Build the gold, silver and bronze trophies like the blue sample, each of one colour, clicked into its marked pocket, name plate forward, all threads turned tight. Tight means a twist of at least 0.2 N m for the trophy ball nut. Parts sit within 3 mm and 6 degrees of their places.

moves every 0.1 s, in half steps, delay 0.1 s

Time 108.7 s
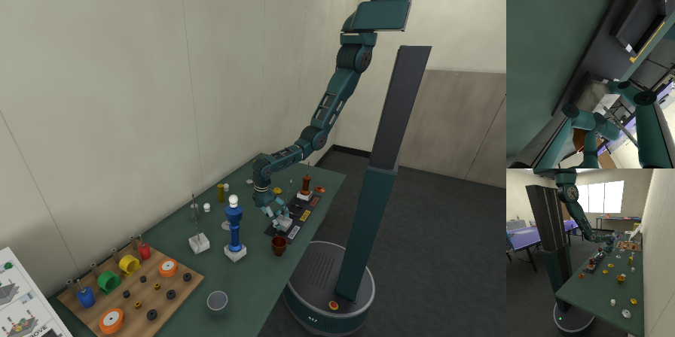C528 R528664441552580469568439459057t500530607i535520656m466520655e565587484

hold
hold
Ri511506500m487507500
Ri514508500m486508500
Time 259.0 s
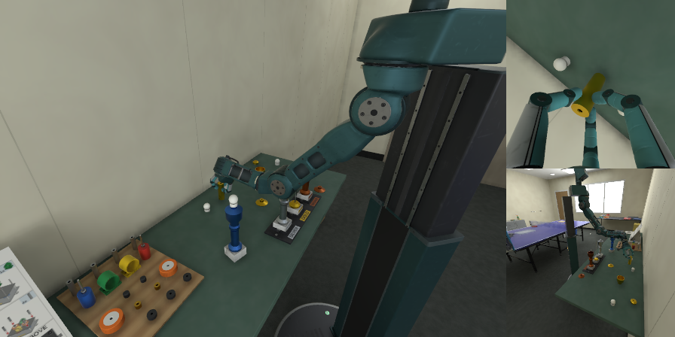C528 R465648485473588538457524413023t500476652i510506648m480511652e527596409

R500406500t500512495i495497497m515490492
R500402500t500514494i493495495m517489490
R500408500t500516493i491494494m519488489
R500416500i490494494m520487489
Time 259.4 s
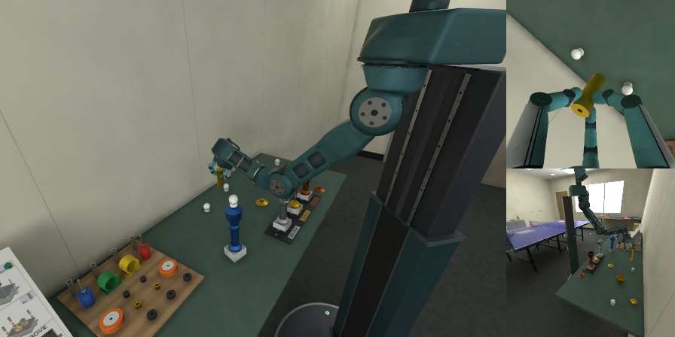C528 R465629485472588538457524413022t500476652i510506648m481511652e526596409

R502436500m520487489
R502452500m520487489
R502476500m519487489
R500492500m519487489
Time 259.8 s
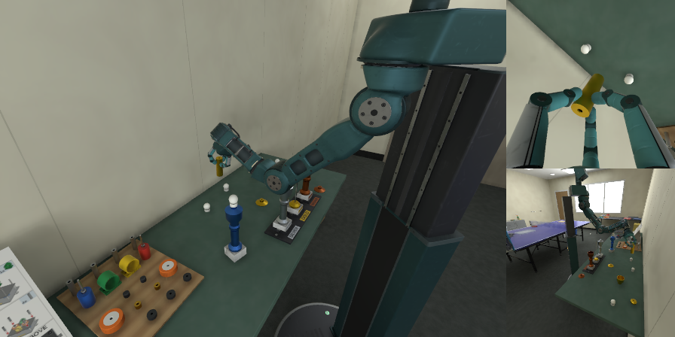C528 R466616485472588538457524413022t500476652i509505648m481511652e524593411

Ri491494494m519487489
Ri491494494m519487489
Rt500517492i491494494m519487489 B500500501
Ri491494494m519486489 B500500508
Ri491494494m519486489 B500500520
R498500498i491494494m519486489 B500500535
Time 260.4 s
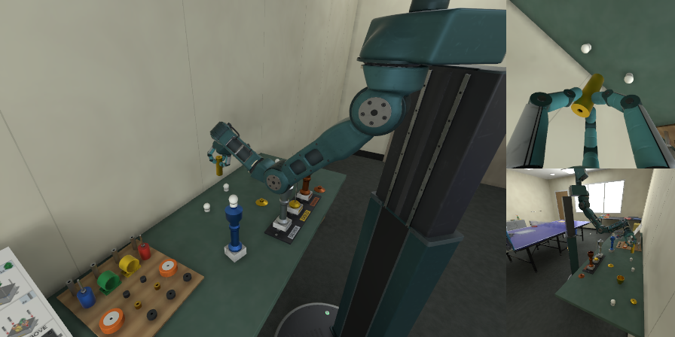C528 R465616484472588538457524413021t500476652i509505648m481511652e523593411

Ri491494494m519486489 B500500548
R499498496i491494494m519486489 B500500560
R499498496i491494494m519486489 B500500568
Ri491494494m519486489 B500500574
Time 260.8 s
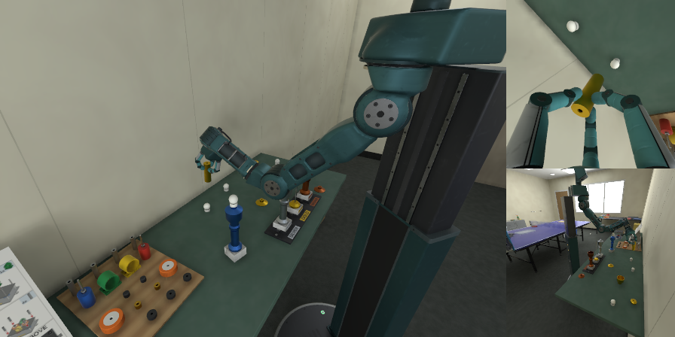C528 R450616463467588533471524407021t500476652i509505648m481511652e519593398

R500500498i491494494m518485489 B500500577
Ri491494494m518485489 B500500577
Ri491494494m518485489 B500500574
Ri491494494m518485489 B500500568
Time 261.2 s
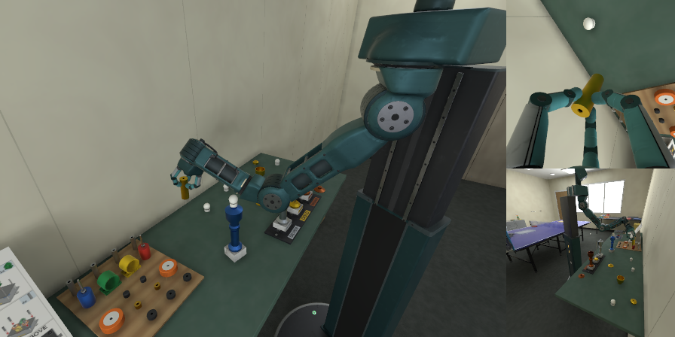C528 R437616434461588526490524403021t500476652i509505648m481511652e517593386

Ri491494494m518485489 B500500560
Ri491494494m518485489 B500500548
R502500502i491494494m518485489 B500500536
Ri491494494m518484489 B500500522
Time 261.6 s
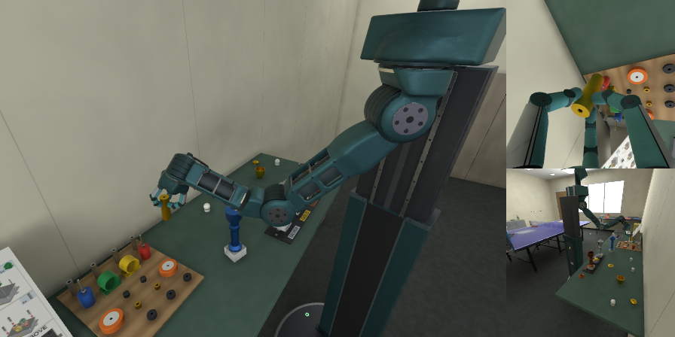C528 R430616406457588519507524403021t500476652i509505648m481511652e518593373

R499500504i491494495m518484489
R499498504i492494495m518484489 B495500500
Ri492494494m518484489 B488500498
Ri492494494m518484489 B480500499
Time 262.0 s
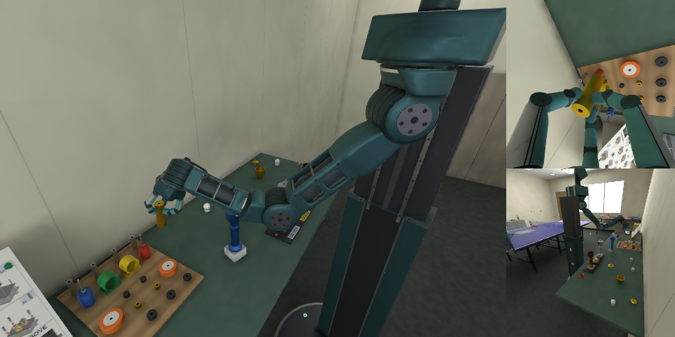C528 R429616400456588517511524404021t500476652i509505648m481511652e518593370

Ri492494494m518484489 B473500499
Ri492494495m518484489 B466500499
R504498503i492494495m518484489 B460500499
Ri492494495m518484489 B454500500
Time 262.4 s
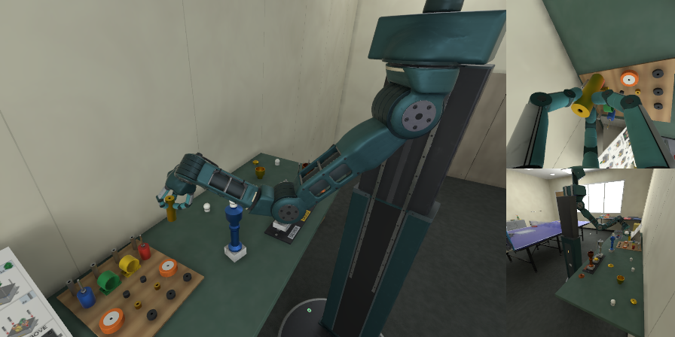C528 R437616409456588517511524404021t500476652i509505648m481511652e526593378

Ri492494495m518484489 B448500500
Ri492494495m518484489 B442500500
Ri492494495m518483489 B438500499
Ri492494495m518483489 B434500499
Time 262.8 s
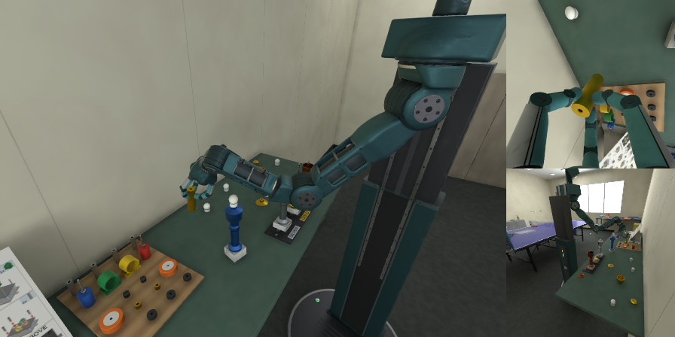C528 R452616424456588517511524404021t500476652i509505648m481511652e541593393

Ri492494495m518483489 B430500499
Ri492494495m518483489 B428500499
Ri492494495m518483489 B426500499
Rt499517492i493494494m518483488 B425500499
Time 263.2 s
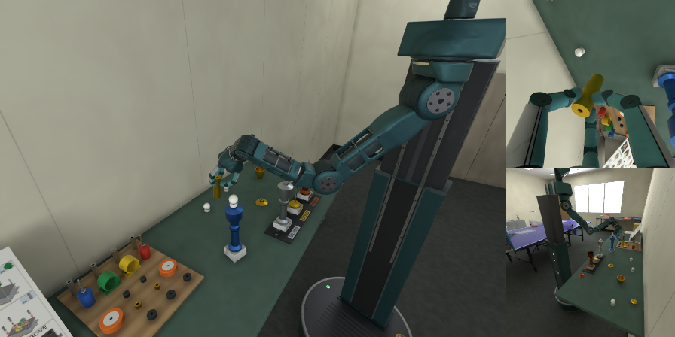C528 R475616447456588517510524404021t500476652i509505648m481511652e567593419

Rt499517492i493494495m518483488 B425500499
Rt499517493i493494495m518483488 B426500499
Rt499516493i493494495m518483488 B427500499
Rt499516493i493494495m518483488 B429500499
